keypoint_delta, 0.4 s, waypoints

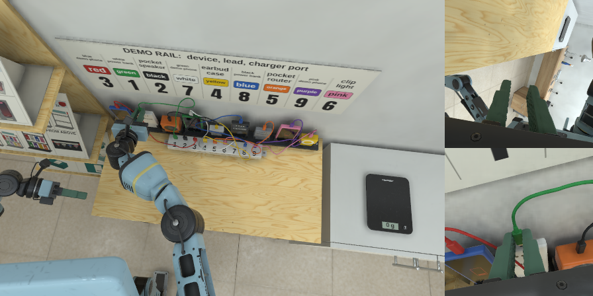R -298 941 432, 11 42 90, 99 0 -12, 11. L -463 948 133, 85 51 -11, 50 -86 -6, 22. Base. Camera 1123, 0 95 30, 100 0 0

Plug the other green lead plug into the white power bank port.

R502506506511500499489500502 L500500500
